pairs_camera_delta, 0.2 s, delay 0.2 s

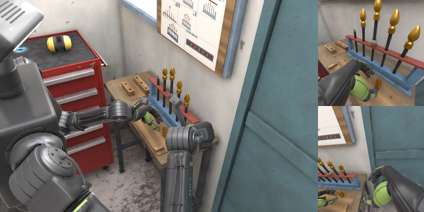R 105 86 838, -23 19 96, 95 -19 26, 40, tips 15 19 124, 24 75 125, 6 74 125, -10 40 66, -22 39 60. L -3 80 1120, 62 67 41, -13 61 -79, 38, tips 15 -20 124, 24 -73 126, 6 -73 125, -10 -40 66, -21 -39 60. Base. Camera 818, 1 -79 -61

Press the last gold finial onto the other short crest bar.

R: position x=+0 y=+0 z=+0 grip=+1 thumb thumb_x=+0 thumb_y=+0 thumb_z=+0 index index_x=+0 index_y=+0 index_z=+0 middle middle_x=+0 middle_y=+0 middle_z=+0 ring ring_x=+0 ring_y=+0 ring_z=+0 little little_x=+0 little_y=+0 little_z=+0 | L: position x=+11 y=+6 z=+5 grip=-12 thumb thumb_x=+1 thumb_y=-10 thumb_z=-1 index index_x=+0 index_y=+6 index_z=-1 middle middle_x=+0 middle_y=+5 middle_z=-1 ring ring_x=+0 ring_y=+0 ring_z=-2 little little_x=+0 little_y=-1 little_z=-2 | base forward=+0 left=+0 turn_left=+0.0
